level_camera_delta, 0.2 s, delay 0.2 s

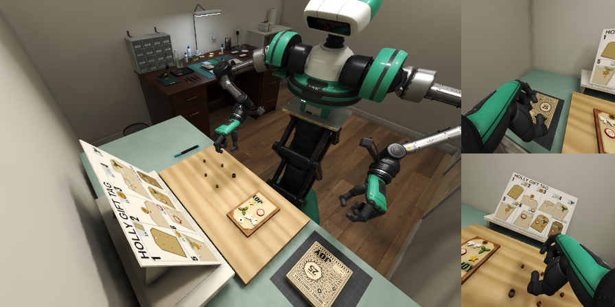R -15 542 605, -5 88 -47, -75 -35 -57, 25, tips 17 19 106, 16 75 107, 6 43 74, -10 40 66, -22 39 60. L 326 523 330, -65 76 -10, 8 20 98, 14, tips 17 -26 106, 17 -68 108, 7 -43 74, -10 -40 66, -21 -39 60. Base. Camera 1543, 0 67 74, 100 0 0

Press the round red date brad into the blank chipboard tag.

R451472582479526494501t499499501i500500500m500500500r500500500l500500500 L500500500500500500501t500501501m500500500r500500500l500500500 B500500500
